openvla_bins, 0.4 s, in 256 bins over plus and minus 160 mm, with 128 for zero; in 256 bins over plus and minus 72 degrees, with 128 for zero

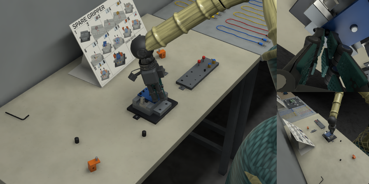R 79 16 1699, 28 77 57, 11 -62 78, 8. Base. Camera 1164, 0 -78 -63

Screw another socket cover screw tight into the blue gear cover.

128 128 127 127 133 131 0 128 128 128
